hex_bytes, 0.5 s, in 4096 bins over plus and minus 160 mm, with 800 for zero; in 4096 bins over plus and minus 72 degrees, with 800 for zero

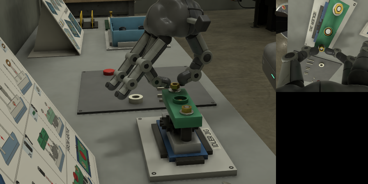R 66 261 737, 0 100 0, -92 0 -40, 17, tips 0 -21 158, 30 125 157, 0 19 160, -30 122 160. Camera 1231, -1 35 94, 100 2 0

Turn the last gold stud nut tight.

8008008008007FF8C3F508008298008008008008007A9801800800800
